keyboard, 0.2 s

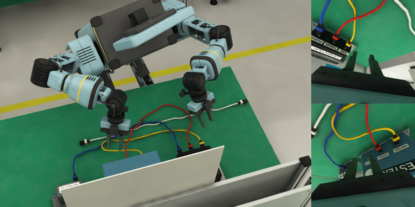R -144 1587 889, -7 88 -46, 99 0 -14, 36. L 236 1583 1009, 32 88 -35, 74 0 68, 36. Base. Camera 1712, 1 82 57, 100 -1 0

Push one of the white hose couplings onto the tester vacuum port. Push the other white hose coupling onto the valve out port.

R> a20 r4 w12 e7 L> d24 r3 w24 q7
